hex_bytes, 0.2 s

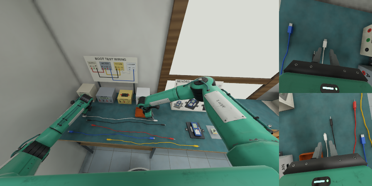R 114 711 421, 43 90 -2, -6 0 -100, 25. L -485 717 466, -42 91 4, 8 0 100, 28. Base. Camera 775, 0 71 71, 100 0 0

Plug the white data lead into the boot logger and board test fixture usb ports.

7CD7FF86B800800800C5C7EA7F883D80C7E97E7BEC800800800
